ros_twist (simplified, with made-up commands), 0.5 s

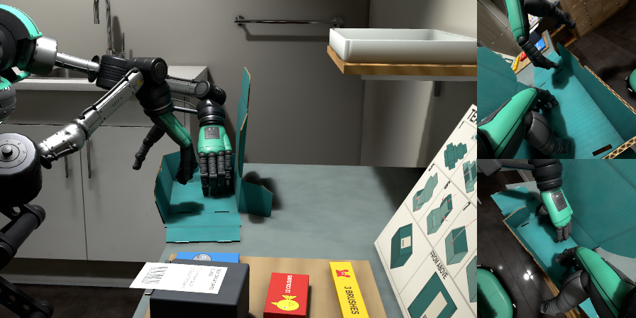R 470 -77 887, -37 0 -93, 87 36 -35, 82, tips 15 -2 125, 21 95 125, 4 95 125, -13 96 122, -27 94 107. L 566 40 817, 2 0 -100, -8 100 0, 71, tips 15 -4 124, 21 -89 125, 4 -90 125, -13 -90 121, -27 -91 109. Base. Camera 620 -1309 1245, 1 97 -26, 100 -1 1

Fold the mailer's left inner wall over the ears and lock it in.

right_twist: {linear: {x: 0.037, y: 0.006, z: -0.078}, angular: {x: -0.02, y: 0.06, z: 0.00}}
right_gripper: {position: 0.082}
right_thumb: {thumb_x: 0.000, thumb_y: 0.000, thumb_z: 0.000}
right_index: {index_x: 0.000, index_y: 0.000, index_z: 0.000}
right_middle: {middle_x: 0.000, middle_y: 0.000, middle_z: 0.000}
right_ring: {ring_x: 0.000, ring_y: 0.000, ring_z: 0.000}
right_little: {little_x: 0.000, little_y: 0.000, little_z: 0.000}
left_twist: {linear: {x: 0.000, y: 0.000, z: 0.000}, angular: {x: 0.00, y: 0.00, z: 0.00}}
left_gripper: {position: 0.079}
left_thumb: {thumb_x: 0.000, thumb_y: 0.000, thumb_z: 0.000}
left_index: {index_x: 0.000, index_y: 0.000, index_z: 0.000}
left_middle: {middle_x: 0.000, middle_y: 0.000, middle_z: 0.000}
left_ring: {ring_x: 0.000, ring_y: 0.000, ring_z: 0.000}
left_little: {little_x: 0.000, little_y: 0.000, little_z: 0.000}
cmd_vel: {linear: {x: 0.000, y: 0.000}, angular: {z: 0.000}}
